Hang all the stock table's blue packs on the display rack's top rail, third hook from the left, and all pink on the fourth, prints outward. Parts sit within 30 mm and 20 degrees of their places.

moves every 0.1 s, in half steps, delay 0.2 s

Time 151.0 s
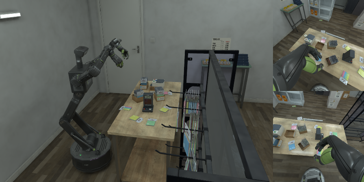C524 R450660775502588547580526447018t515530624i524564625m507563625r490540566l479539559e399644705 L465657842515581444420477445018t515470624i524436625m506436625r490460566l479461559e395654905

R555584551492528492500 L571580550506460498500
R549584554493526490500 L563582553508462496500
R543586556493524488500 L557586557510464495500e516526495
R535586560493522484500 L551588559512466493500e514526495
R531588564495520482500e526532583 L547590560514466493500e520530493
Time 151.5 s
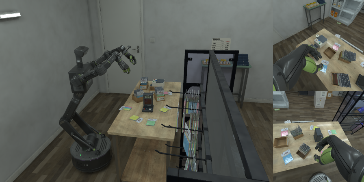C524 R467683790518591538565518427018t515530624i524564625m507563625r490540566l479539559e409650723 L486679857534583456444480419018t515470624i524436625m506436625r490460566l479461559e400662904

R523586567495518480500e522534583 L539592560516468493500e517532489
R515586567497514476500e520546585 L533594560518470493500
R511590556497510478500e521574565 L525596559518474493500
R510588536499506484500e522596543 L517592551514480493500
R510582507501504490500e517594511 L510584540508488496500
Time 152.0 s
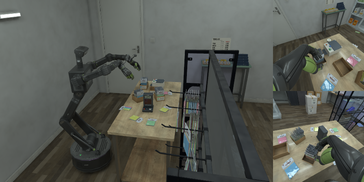C524 R475707807539587529555503416018t515530624i524564625m507563625r490540566l479539559e416662744 L499705875549585480470495405018t515470624i524436625m506436625r490460566l479461559e404670902

R509570486e512584493 L505572528
R505552480e507570490 L501554520
R503534484500500500500e504552492 L501536512
R501518490e500528498 L498518506
R498506496e500510504
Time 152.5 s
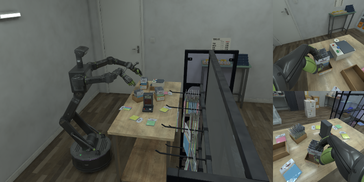C524 R479726808545585528552500415018t515530624i524564625m507563625r490540566l479539559e419682744 L502725885552585488477500403018t515470624i524436625m506436625r490460566l479461559e404678903

Re500500506
hold
L498500496
hold
R500498496
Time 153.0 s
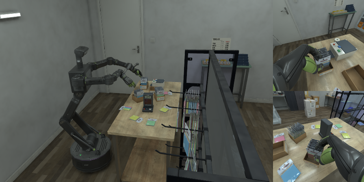C524 R479728808545585528552500415018t515530624i524564625m507563625r490540566l479539559e419683744 L502727885552585488477500403018t515470624i524436625m506436625r490460566l479461559e404678903

L498496498
hold
hold
R501510488500502500500 L501512510500496500500
R503522482500504500500 L505524520500494500500
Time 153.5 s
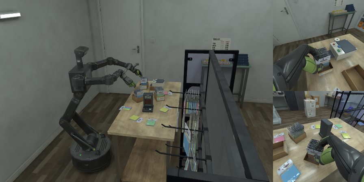C524 R479728807545585528553500415018t515530624i524564625m507563625r490540566l479539559e419683743 L502727885552585488477500403018t515470624i524436625m506436625r490460566l479461559e404678903

R505528482 L503528518
R503526486 L501526512
R501526488 L499524510
R501524490 L498524508
R503526490 L498524508
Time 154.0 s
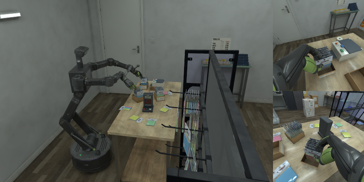C524 R481734804545585527551500414018t515530624i524564625m507563625r490540566l479539559e419687742 L503734889552585489479500402018t515470624i524436625m506436625r490460566l479461559e404681903

R503526490 L500524508
R501520490 L500520506
R500514492 L498512504
R500506494 L496504500
hold
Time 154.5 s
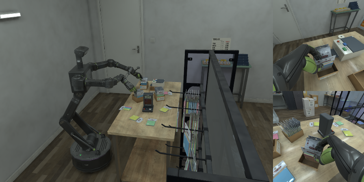C524 R482742802545585527551500414018t515530624i524564625m507563625r490540566l479539559e418691740 L504741892552585489479500402018t515470624i524436625m506436625r490460566l479461559e404685903

L498498498
hold
hold
R496498500t500502500i500498500m500497500 L496496496t500498500i500504500m500503500
Rt500504500i500497500m500496500 Lt500496500i500505500m500505500
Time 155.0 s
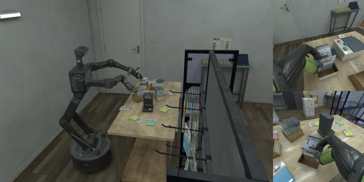C524 R482742802545585527551500414018t515530624i524564625m507563625r490540566l479539559e418692740 L504742892552585489479500402018t515470624i524436625m506436625r490460566l479461559e404685903

R496498502i500496500m500496500 L498496496i500505500
R496496502t500503500i500496500m500496500 L498496494t500497500i499506500m500505500
R496496502t500503500i500496500m500496500 Lt499497500i500506500m500505500
R496498500i500496500m500496500 Lt499497500i500506500m500505500
R496498500t499503500i500496500m500495500 Lt500497500i500506500m500505500
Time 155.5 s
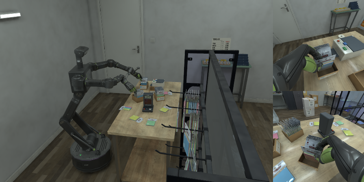C524 R482742802545585527551500414008t516535624i524559625m507557625r490540566l479539559e418692741 L504741891552585489479500402007t515465624i524444626m506443625r490460566l479461559e405685903

Rt499503500i500496500m500495500 Lt500496500m500505500
Rt500503500i500496500m500495500 Lt500496500
Rt500503500i500496500 Lt500499500i499503499m500501500
Rt500499500i500499500m500499500 Lt501495498i499505498m500502498r500500499
Rt500504498i499499499m499498498r500500499 L498498496t501491496i498506497m500504497r500500497l500500497
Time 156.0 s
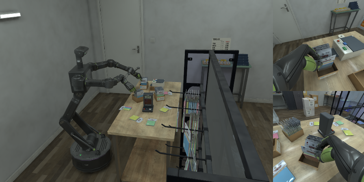C524 R482742803545585527551500414000t515538624i524553625m507551626r490540566l479539559e418692741 L504741891552585489479500402000t515463625i524449626m506448626r490460566l479461559e405685903

Rt501509497i499498499m499497498r500500497l500500498 Lt501489496m499505497
R498492498t501512496i499497498m499496497l501500497 L496490498r500500497l501500497
R496478498t501510497m500496498r500500497e502486506 L496476498r500500497l501499498
R496458498i499495498m500495498r500500497l501501497e502474500 L498456496i499506498l501499498
R496442498r500500497e502466498 L498438494r500500497l500500498
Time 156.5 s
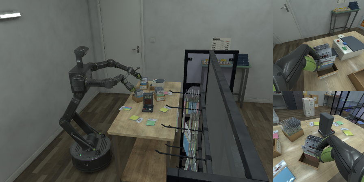C524 R482740803545585527551500414000t515540623i524553625m506551625r490540563l479539557e418690741 L504740891552585489479500402000t515461624i523450625m506449625r490460562l479460556e404685903

R496426498r500500497l500500498 L498420494r500500497l500500498e502464498
R496408500r500500497l500500498 L496400494
R496392498 L495386490r500499497l500499498
R494388492i499496499r500501498l500501498 L493384482498504502500
R489392475500498506500 L488388465492510502500e498456494
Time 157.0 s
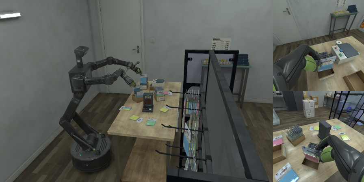C524 R481719803545585527551500414000t515540624i524552625m507551625r490540559l479540553e419679740 L503717890552585489479500402000t515462624i524451625m506449625r490460558l479460553e403675904

R483398449501492516500 L481396443486518503500e494456496
R476402431501486520500r499501499l500501499e487448439 L472402427482526505500t502490497r499499499l500499499
R468406426503482520500e483450433 L464408424482530505500
R460408432505480518500e479456435 L456410426484530505500
R453406440505478516500r500501499e473454437 L448412431488532503500m500504498r500498499
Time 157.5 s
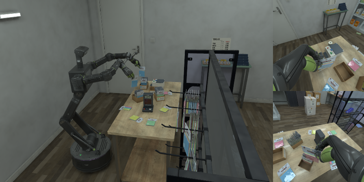C524 R476692790531590531558508419000t515540624i524552625m507551625r490541557l478541552e415665727 L497690874545584470462487408000t515462624i524451625m506449625r490458556l478458551e401664904

R445408445507476514500e465448438 L442414433490534503500
R437410449507474512500e459450436 L439416435490534503500
R431412449506472508500e453450436 L435418435492536502500
R427416452506472506500e453462440 L429420436494536502500
R424422454506470504500e451468442 L423426438496536502500
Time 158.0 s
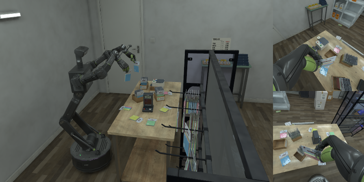C524 R460668776512590541574520435000t515540624i524552625m507551625r490542556l478541551e405651709 L481667856530581450436478426000t515462624i524451625m506449625r490457555l478458551e397657905

R418424456506468502500e447472445 L419428442496538500500
R414426458506468498500e449480449 L413430448498538498500
R410432459504468498500e453490452 L405436453502540498500
R408436461504466496500e446486453 L400440455504540498500
R404440461504466494500e444490453 L396444457504540498500
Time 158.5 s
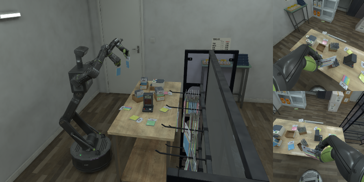C524 R437648765499588548589522460000t515540624i524552625m507551625r490542556l478541551e391645694 L458649841512580442414478453000t515462624i524451625m506449625r490457555l478458551e392651905

R404446463504466492500e452498458 L394450461506540498500
R408456467501468490500 L390454466508542498500
R422468472500474492500 L392460469510540497500
R441476479500480494500 L399470477510536497500
R461484488500486496500 L413480484510532497500
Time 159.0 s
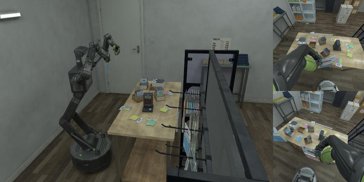C524 R413636755492587548598515489000t515540624i524552625m507551625r490542556l478541551e378644683 L428637831493584447402483486000t515462624i524451625m506449625r490457555l478458551e389645905

R482492495 L433484491508526498500
Rt500509497r500501499 L456490494504516498500
hold
L494496500
L498496500500500502500
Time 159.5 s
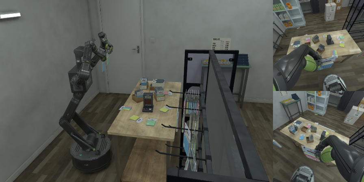C524 R408634754490588547599514495000t515539624i524552625m507551625r490543556l478541551e377645682 L413634828486588454401486504000t515462624i524451625m506449625r490457555l478458551e387643905

hold
hold
hold
hold
R496498504 L496498504
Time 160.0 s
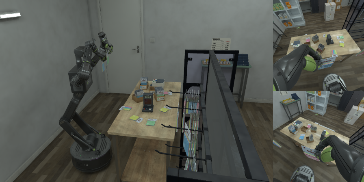C524 R408634754490588547599514495000t515539624i524552625m507551625r490543556l478541551e377645682 L413633828485588454401486504000t515462624i524451625m506449625r490457555l478458551e387643904

hold
hold
hold
hold
hold
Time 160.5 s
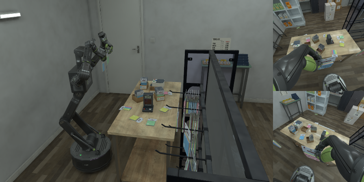C524 R408634754490588547599514495000t515539624i524552625m507551625r490543556l478541551e377644682 L413633829485588454401486504000t515462624i524451625m506449625r490457555l478458551e387643905

Lt501489496
hold
hold
hold
hold
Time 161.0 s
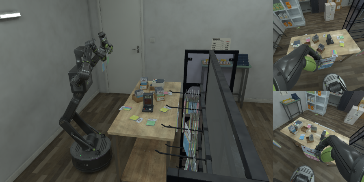C524 R408634754490588547599514495000t515539624i524552625m507551625r490543556l478541551e377644682 L413633829485588454401486504000t515461624i524450625m506449625r490457555l478458551e387643905

hold
hold
hold
hold
hold
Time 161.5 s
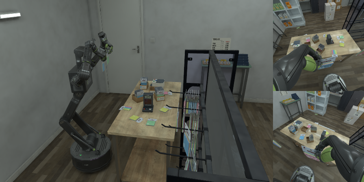C524 R408634754490588547599514495000t515539624i524552625m507551625r490543556l478541551e377644682 L413633829485588454401486504000t515461624i524450625m506449625r490457555l478458551e387643905

hold
hold
B500498500
Rt499508497 B501493499
B502487498
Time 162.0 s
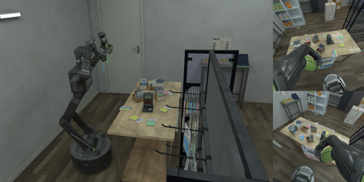C524 R408634754490588547599514495000t515539624i524552625m507551625r490543556l478541551e377644681 L413633829485588454401486504000t515461624i524450625m506449625r490457555l478458551e387643904

B503481497
R497500490502500500500 B504476496
R498498492 B504471495
B505466495
B506460494
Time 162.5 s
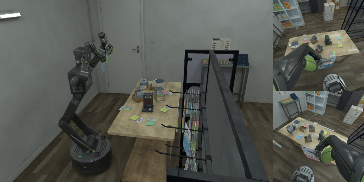C524 R409634744491588548599514494000t514539624i524552625m506551625r490543556l478541551e376645673 L414633819485588454401486505000t515461624i524450625m506449625r490457555l478458551e389643896

B506456494
B507453493
B508448492
B508445491
B508442491
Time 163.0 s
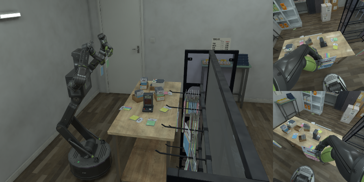C524 R409633716492588548599514491000t514539624i524552625m506551625r490543556l478541551e375645644 L417633791484587454401486508000t515461624i524450625m506449625r490457555l478458551e394643867

B508440491
B509438491
B509436490
B509435490
B509435490
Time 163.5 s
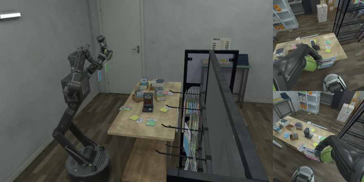C524 R409634680494587548598514488000t514539624i524552625m506551625r490543556l478541551e373644610 L419633754482588455402486512000t515461624i524450625m506449625r490457555l478458551e399643831

B509434490
B509435490
B509436491
B509437491
B509439491
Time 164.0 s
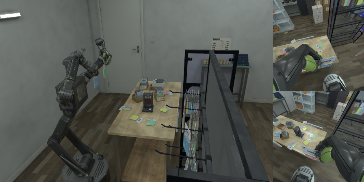C524 R407634641496587548598514484000t514539624i524552625m506551625r490543556l478541551e368644573 L420633714480588456402486515000t515461624i524450625m506449625r490457555l478458551e403643793

B509441491
B508444491
B507447492
B507451492
Lt502489496 B507455493
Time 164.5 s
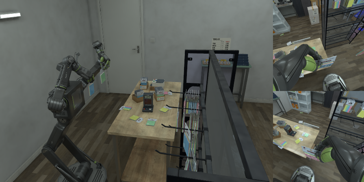C524 R405634607497587549597514481000t514539624i524552625m506551625r490543556l478541551e363644540 L420633680479588457403485518000t515461624i524450625m506449625r490457555l478458551e405643759

B506459494
B505463495
L499498504 B505468495
B504474496
B503479497
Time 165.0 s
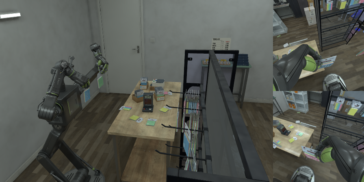C524 R402634583498587549597514478000t514539624i524552625m506551625r490543556l478541551e360644518 L419633656478588457403486521000t515461624i524450625m506449625r490457555l478458551e406643736

B502485498
B501491498
B501496499
B502497500
B505494500
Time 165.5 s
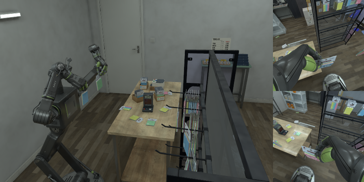C524 R401634576499587549597514478000t514539624i524552625m506551625r490543556l478541551e358644510 L419633648477588457403486521000t515461624i524450625m506449625r490457555l478458551e407643728

B509488500
B513483500
B516478500
B520474500
B523469500
